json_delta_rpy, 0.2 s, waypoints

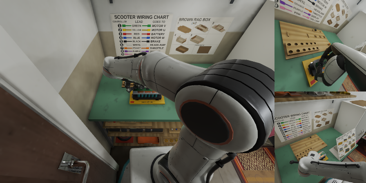R 521 141 94, 2 -1 -100, 59 -80 2, 8, tips 25 45 154, 26 86 156, 9 64 89, -15 61 79, -31 59 72. Base. Camera 19 153 635, 66 -4 -75, -5 -100 0

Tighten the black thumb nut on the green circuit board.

{"arm": {"position": {"x": 0.4, "y": 1.4, "z": -0.7}, "rotation": {"roll": -0.2, "pitch": 0.6, "yaw": -25.6}, "grip": 0.00, "thumb": {"thumb_x": 0.5, "thumb_y": 9.4, "thumb_z": -4.0}, "index": {"index_x": 1.1, "index_y": -7.7, "index_z": -3.6}, "middle": {"middle_x": 0.0, "middle_y": 0.0, "middle_z": -0.1}, "ring": {"ring_x": -0.3, "ring_y": 0.4, "ring_z": -0.6}, "little": {"little_x": 0.7, "little_y": -0.1, "little_z": 0.1}}, "base": {"forward": 0.1, "left": 0.1, "turn_left": 0.0}}
